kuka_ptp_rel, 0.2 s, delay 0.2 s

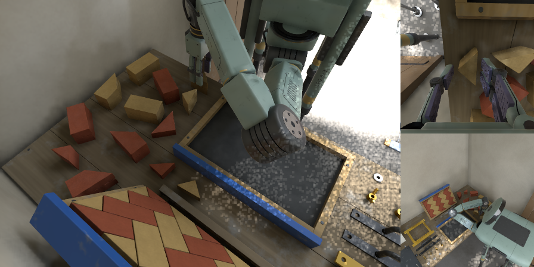R joints -11 101 53 139 54 104 144, 344 -219 918, 0 0 -100, 98 -18 0, 49. Torso joints 547. Base. Camera 860 20 1454, -48 -23 -84, -42 91 -1

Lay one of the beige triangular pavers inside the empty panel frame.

GRIP(26.4)
